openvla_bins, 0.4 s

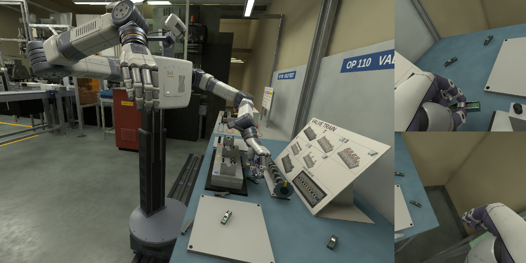R -123 -70 436, -7 96 28, 46 28 -84, 96, tips 15 -12 123, 21 106 124, 4 106 125, -13 107 122, -28 104 102. L 222 162 698, -18 98 -1, -55 -10 83, 0, tips 16 -53 120, 22 -77 126, 6 -43 74, -10 -40 66, -22 -39 59. Base. Camera 1270, 7 -96 -28

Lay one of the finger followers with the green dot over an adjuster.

128 128 128 128 128 128 255 128 128 128 128 128 128 128 128 128 128 128 128 128 128 128 89 72 137 112 182 142 1 128 128 128 128 128 128 128 128 128 128 128 128 128 128 128 128 128 128
